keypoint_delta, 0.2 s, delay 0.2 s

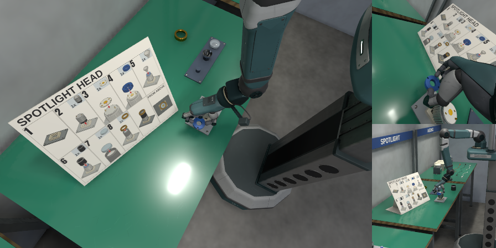R 96 666 291, -2 99 -14, -99 -1 10, 22, tips 16 20 107, 17 72 108, 6 44 68. Camera 757, 7 92 40, 100 -8 0

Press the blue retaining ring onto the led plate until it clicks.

R535477569488500494500500507t500502499i500497499m500500499
